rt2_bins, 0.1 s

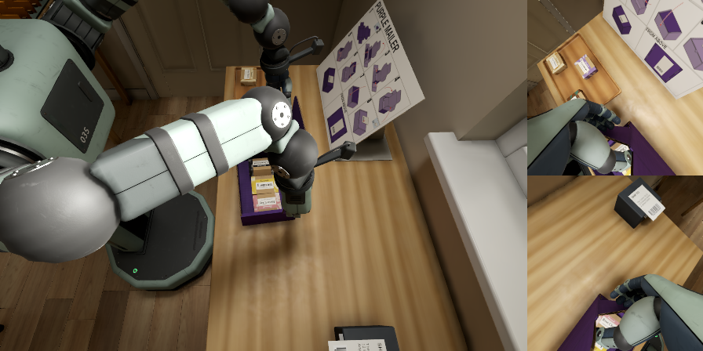R 584 -135 982, 15 64 -75, 2 -76 -65, 48, tips 13 11 105, 18 71 106, 3 73 105, -10 77 102. L 567 83 980, 25 -61 -75, 10 -76 64, 42, tips 10 -15 104, 17 -69 106, 3 -71 105, -10 -77 102. Base. Camera 501 -372 1476, 0 48 -88, 100 -1 0

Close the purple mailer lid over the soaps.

0 127 129 129 143 130 126 71 128 128 128 128 128 128 128 128 128 128 128 128 127 127 129 113 129 130 90 128 131 128 128 127 128 128 127 128 128 128 128 128 128 128
